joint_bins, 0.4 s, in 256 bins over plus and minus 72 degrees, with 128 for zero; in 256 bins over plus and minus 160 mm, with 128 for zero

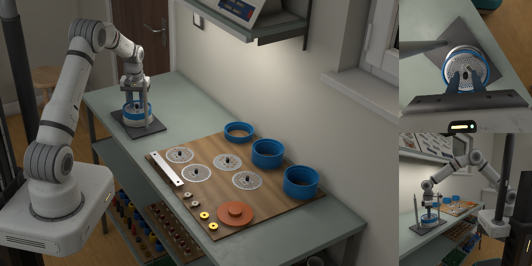R joints -88 44 84 0 52 -12, 86 622 84, 0 1 -100, -99 -17 0, 28. Torso joints 531. Base. Camera 764 -1030 1099, -20 81 -54, 97 25 0

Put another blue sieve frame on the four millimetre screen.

127 122 131 128 131 129 65 128 128 128 128
